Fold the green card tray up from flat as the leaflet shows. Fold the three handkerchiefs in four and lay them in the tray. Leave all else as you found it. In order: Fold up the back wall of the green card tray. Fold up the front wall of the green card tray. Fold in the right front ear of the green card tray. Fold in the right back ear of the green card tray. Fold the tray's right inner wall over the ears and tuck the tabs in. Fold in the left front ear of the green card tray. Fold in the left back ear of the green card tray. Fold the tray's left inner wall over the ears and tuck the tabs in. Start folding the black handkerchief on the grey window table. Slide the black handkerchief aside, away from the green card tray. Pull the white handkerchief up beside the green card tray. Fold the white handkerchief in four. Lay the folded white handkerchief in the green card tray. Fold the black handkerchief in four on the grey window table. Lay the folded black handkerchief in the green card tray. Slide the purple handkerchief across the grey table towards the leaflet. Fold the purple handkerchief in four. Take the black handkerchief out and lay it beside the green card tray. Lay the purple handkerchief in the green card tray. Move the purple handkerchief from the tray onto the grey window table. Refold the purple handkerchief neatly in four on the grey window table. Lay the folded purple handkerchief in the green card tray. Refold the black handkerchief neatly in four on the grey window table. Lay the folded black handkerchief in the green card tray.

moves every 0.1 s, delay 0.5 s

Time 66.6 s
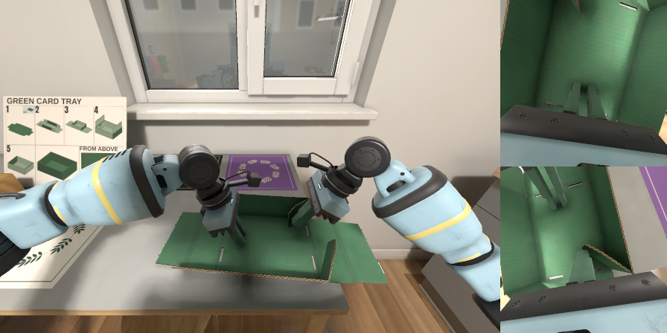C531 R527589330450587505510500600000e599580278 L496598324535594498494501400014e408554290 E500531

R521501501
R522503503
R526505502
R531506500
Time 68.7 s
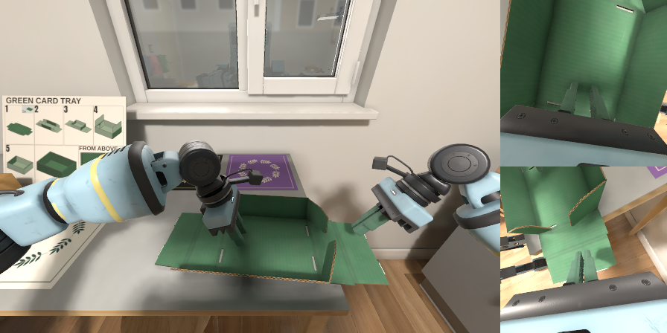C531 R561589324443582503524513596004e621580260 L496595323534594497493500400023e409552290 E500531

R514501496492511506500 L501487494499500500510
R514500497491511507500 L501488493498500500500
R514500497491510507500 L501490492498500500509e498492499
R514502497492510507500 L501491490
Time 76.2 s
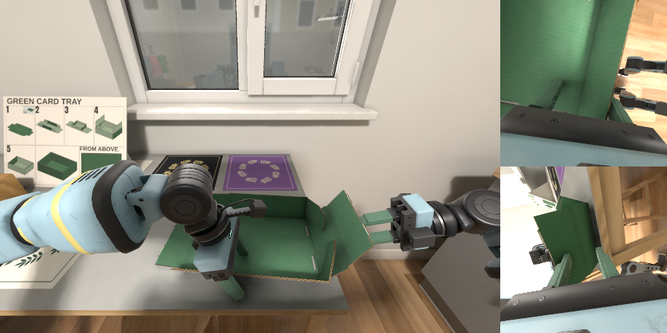C531 R554583318407535509535594497047e628587243 L497598304535594497491500400075e402554287 E500531

hold
hold
hold
R499501501
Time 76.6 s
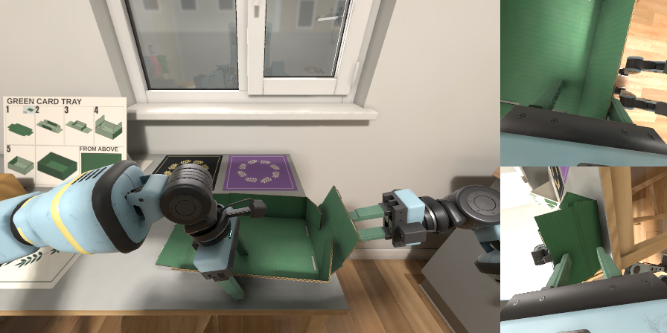C531 R549580319406534509534594497049e627587246 L497598304535594497491500400075e403554287 E500531

R499501502
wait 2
L500510499
hold
R497501501499500500504
R493500502500500502500
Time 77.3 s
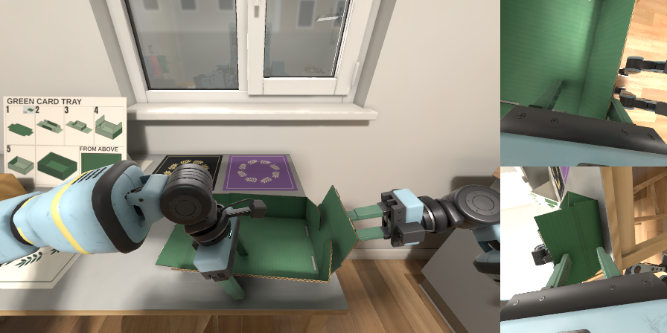C531 R549580319406534509534594497050e626587246 L496598304535594497491500400075e402554287 E500531

R489500502500500505508
R488500502500500506500
R487501502500500506511
R487500502501500507500
R488501502501500506500
R489502502500500505500
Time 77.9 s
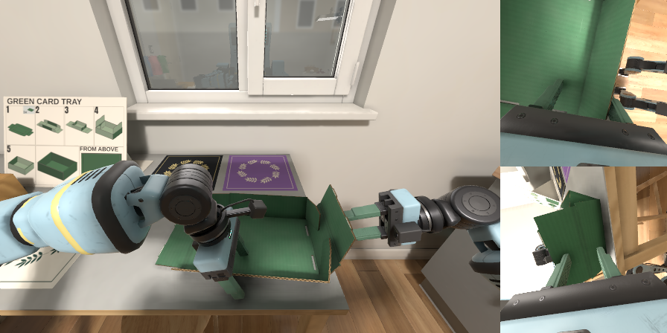C531 R548580319406532509532595497050e626588247 L496598304535594497491500400075e402554287 E500531

R492502501500500504500
R496502501
R499501501500500500503
hold
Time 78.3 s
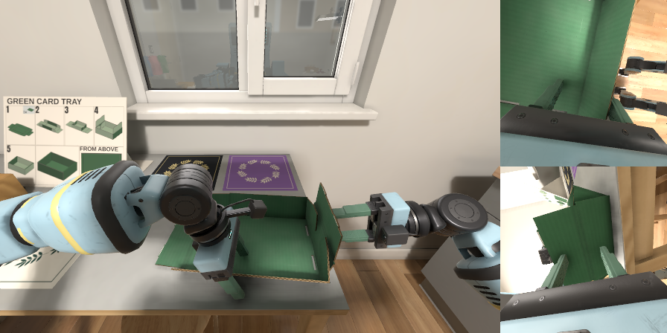C531 R542580320403522509521598498061e622592247 L497598304535594497491501400075e402554287 E500531

hold
hold
hold
L500510500
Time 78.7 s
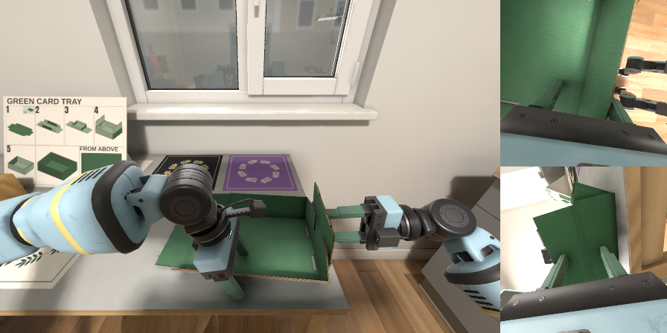C531 R539580320402517509517599498063e620595247 L497598304535594497491501400075e402554287 E500531

L500509501
L500510502497500501495
L500510503
L500509502497501501493
L500509502
L500510501497500500496
L500510502
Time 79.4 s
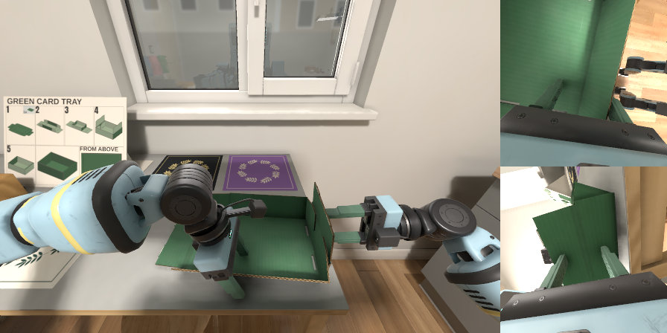C531 R539580320402517509517599498064e620595247 L497598304535594497491500400074e403554287 E500531

L500509501497500501496
L500509502
L500510501497501501495
L500510502
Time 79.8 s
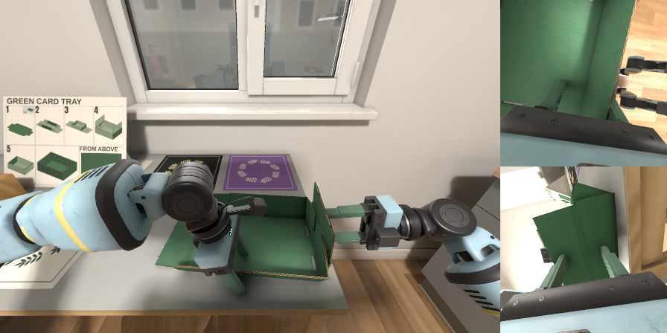C531 R539580320402517509517599498064e620595247 L497598305535594497491500400064e403554288 E500531

L500509501497500501496
L500510502
L500510501497500501495
L500509502
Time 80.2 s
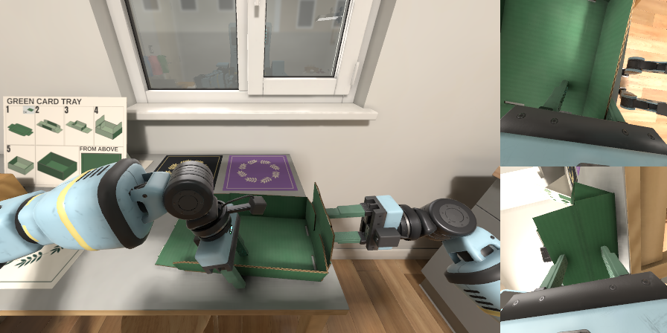C531 R539580320402517509517599498064e620595247 L497598306535594497491500400057e403554288 E500531

hold
L500510500
hold
hold
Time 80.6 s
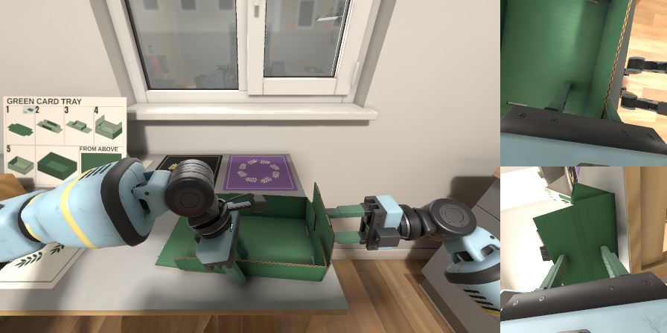C531 R539580320402517509517599498064e620595247 L497598307535594497491500400048e404554288 E500531

L500509500
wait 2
R495500502500500498503
R490499502500500496504
R490499502499500494500
R492500502499500492500
R494500502499500490500
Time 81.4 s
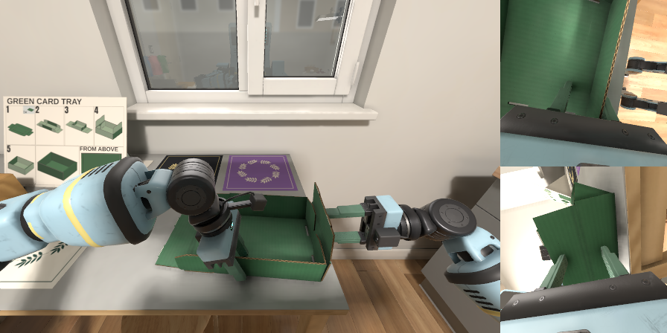C531 R539580320402517509517599498064e620595247 L497598308535594496491499400043e404554288 E500531

R495501501499500489500
R496502501499500490500
R496502501499500490500
R496503501499500490500
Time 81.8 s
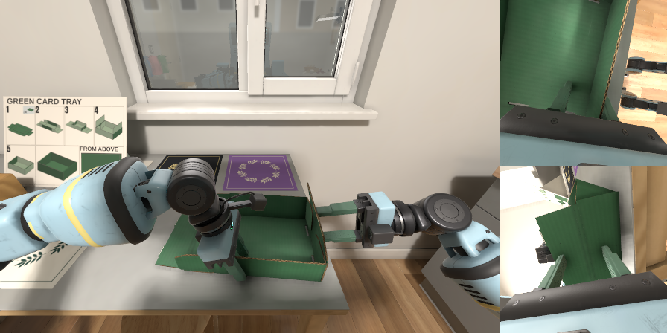C531 R536579320403524509524597498068e620594250 L497598308535594496491499400043e404554288 E500531

R496503501499500490500
R497503501499500489500
R497503501499500489497
R497504501499500490500
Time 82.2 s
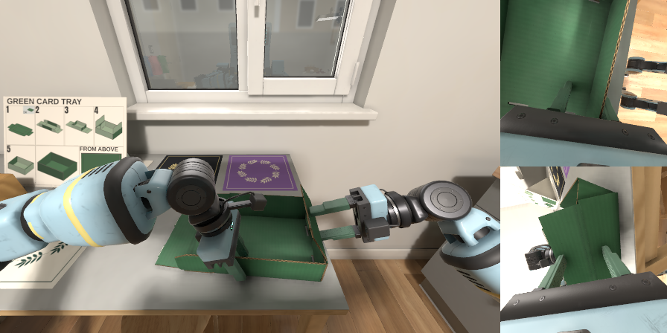C531 R534580320408538508538592497068e621589254 L497598308535594496491499400043e404554288 E500531

R497505501499500490496
R497505501499500489500
R498505501498500489500
R498505501498500490500
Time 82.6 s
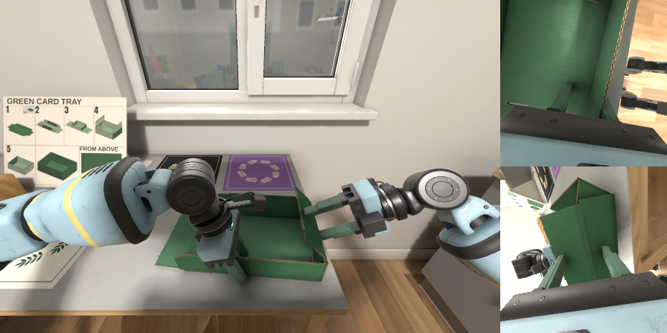C531 R533580320415552508552585496068e620584258 L497598308535594496491499400043e404554288 E500531

R498505502499500489496
R498505502499499489500
R499505501499500490497
R499505501499500490500e495489510
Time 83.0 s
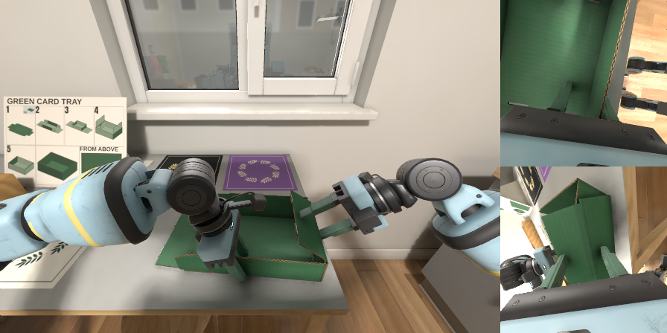C531 R532581321424564508564577494063e619580263 L497598308535594496491499400043e404554288 E500531

R499505501499500490500
R499505501499500491500
R499505501499500494500
R499504501499500496500
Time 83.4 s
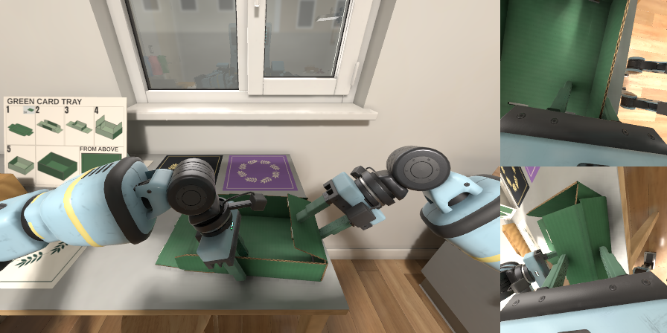C531 R532582321433574506574567494059e616576268 L497598308535594496491499400043e404554288 E500531

hold
R499504501
hold
R499504501499500499497
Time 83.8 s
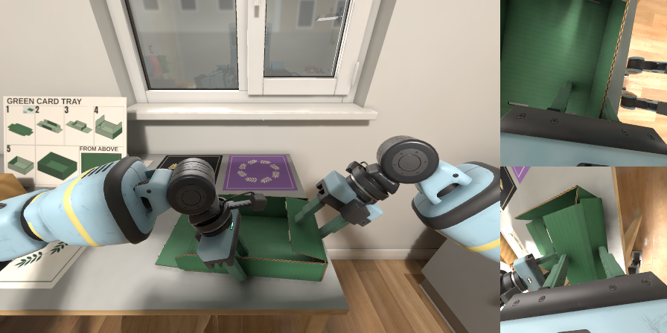C531 R531583321444583506583556493056e614572271 L497598308535594496491499400043e404554288 E500531

R499505501499500497500
R499506501499500495500
R500507501499500493500
R500508501499500492496
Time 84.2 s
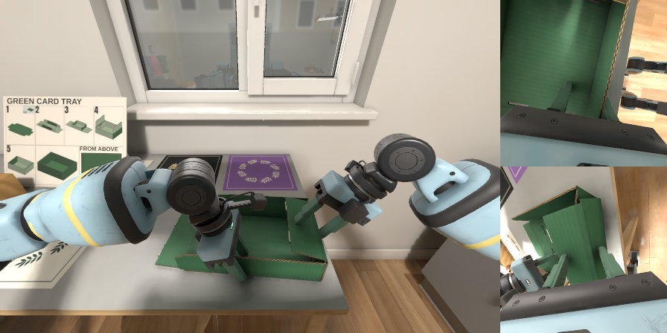C531 R531583321446584506584554492056e613571272 L497598308535594496491499400043e404554288 E500531

R500508501499500492500
R500508501499499493496
R500509501499499493500
R500509501499500493496 L500510500
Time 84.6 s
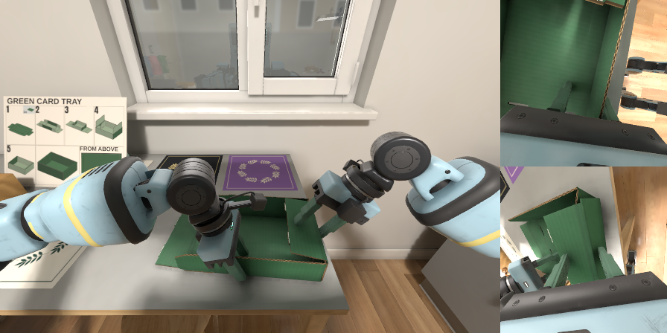C531 R531583321450586505586550492054e612570273 L497598308535594496491499400043e404554288 E500531

R500508501499500493500
R500508501499500494500
R500507501
R500506501499500499500
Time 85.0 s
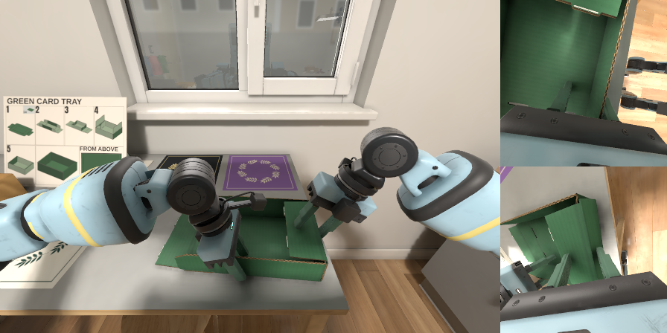C531 R531585321459591504591541492048e610568276 L497598308535594496491499400043e404554288 E500531

hold
hold
R500503501499500499497
R500504501499500497500
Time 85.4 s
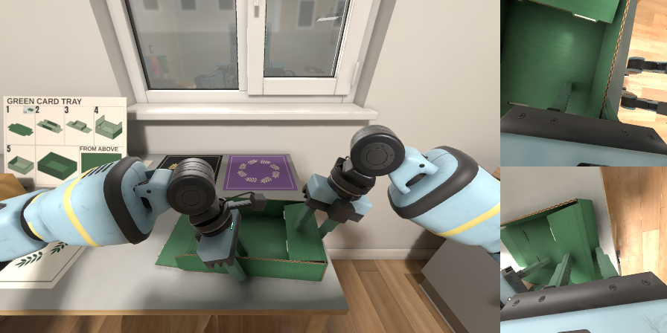C531 R532586321467594504594533491044e607566278 L497598308535594496491499400043e404554288 E500531

R500505501499500495495
R501506500499500494500
R500507500499499494495
R501508500499499494500
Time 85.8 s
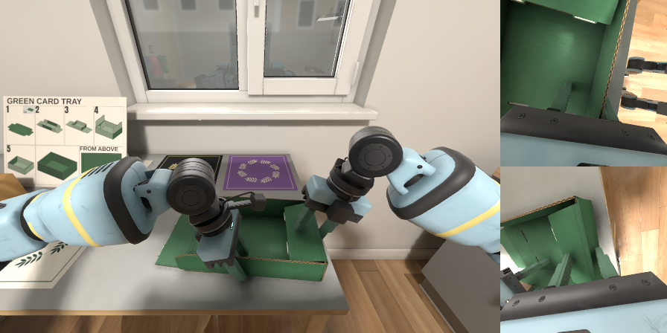C531 R532587321468595503594532491044e607566278 L497598308535594496491499400043e404554288 E500531

R500508500499500494495
R501508500499500494500e497494503
R500508500499500495495e498492503
R501507501499500496500e499492502
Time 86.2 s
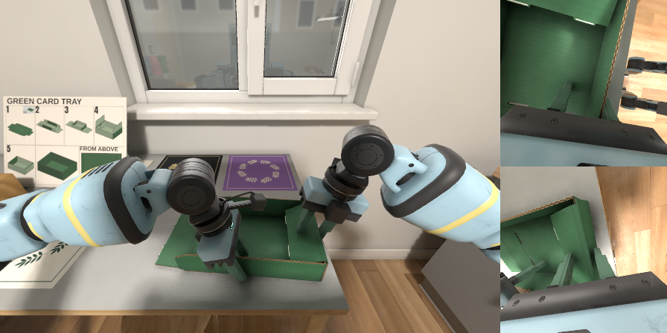C531 R533587321475597503596525491036e605565280 L497598308535594496491499400043e404554288 E500531

R500507501499499497495e499493502
R501507501499499497500e500494501
R501507501499500497495e500495501
R501506501e499497501
